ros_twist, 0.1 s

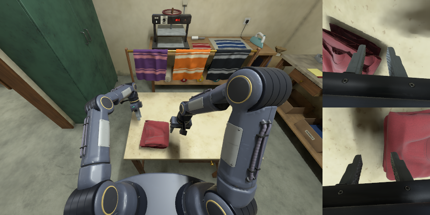R 413 -90 942, 0 17 -98, 0 98 17, 49. L 564 161 875, -46 -20 -86, 88 0 -47, 36. Base. Head 0 50. Camera 51 0 1600, 64 0 -77, 0 -100 0

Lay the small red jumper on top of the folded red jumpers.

right_twist: {linear: {x: 0.000, y: 0.000, z: 0.000}, angular: {x: 0.00, y: 0.00, z: 0.00}}
right_gripper: {position: 0.049}
left_twist: {linear: {x: 0.001, y: -0.021, z: -0.037}, angular: {x: 0.04, y: 0.01, z: 0.00}}
left_gripper: {position: 0.036}
cmd_vel: {linear: {x: 0.000, y: 0.000}, angular: {z: 0.00}}
head: {pan: 0.00, tilt: 0.00}
